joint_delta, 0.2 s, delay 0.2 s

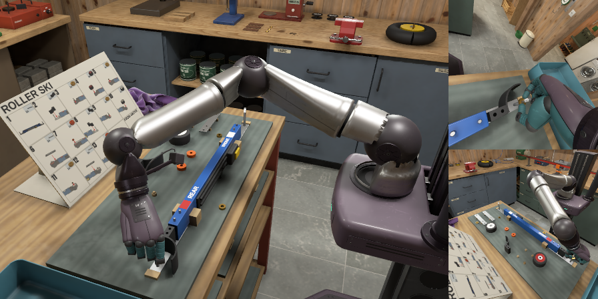R joints 8 76 75 71 -36 73 -81, 488 322 53, 1 -2 -100, -67 74 -2, 5, tips 18 32 107, 18 59 108, 6 44 63, -10 42 56, -22 41 51. Torso joints 681. Base. Camera 176 784 676, 27 -79 -55, -94 -33 1

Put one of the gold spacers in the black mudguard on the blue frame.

R500532482501490473480495t500505497i501495498m500500500r500500500l500500500
